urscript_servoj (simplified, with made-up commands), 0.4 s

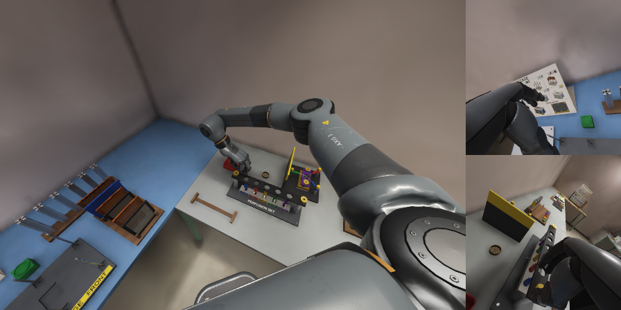R joints 80 36 -96 59 -84 106 -5, 528 -179 170, -3 -5 -100, -74 -67 6, 37, tips 17 20 124, 26 73 125, 6 74 125, -13 41 67. L joints 35 141 -62 111 -92 52 -100, 348 602 357, 0 1 -100, -23 -97 -1, 96, tips 17 13 122, 29 -106 123, 6 -107 125, -18 -107 121. Torso joints 728. Base. Head -17 48. Camera 126 -24 722, 64 -20 -74, -30 -95 0
right: servoj([1.3911, 0.6333, -1.6773, 1.0337, -1.4715, 1.8530, -0.0920])
right: rq_move(157)
right: set_thumb([0.017, 0.020, 0.124])
right: set_index([0.026, 0.073, 0.125])
right: set_middle([0.006, 0.074, 0.125])
right: set_ring([-0.013, 0.041, 0.067])
left: servoj([0.6124, 2.4671, -1.0830, 1.9424, -1.6009, 0.9076, -1.7528])
left: rq_move(0)
left: set_thumb([0.017, 0.013, 0.122])
left: set_index([0.029, -0.106, 0.123])
left: set_middle([0.006, -0.107, 0.125])
left: set_ring([-0.018, -0.107, 0.121])
set_torso([0.728])
set_base([0.000, 0.000, 0.0000])
set_head([-0.3017, 0.8341])

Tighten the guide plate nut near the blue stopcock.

right: servoj([1.5244, 0.7059, -1.7874, 1.4348, -1.7682, 1.6820, -0.5275])
right: rq_move(156)
right: set_thumb([0.016, 0.020, 0.124])
left: servoj([0.6148, 2.4703, -1.0827, 1.9412, -1.5955, 0.9093, -1.7592])
set_torso([0.727])
set_base([0.000, 0.000, 0.0007])
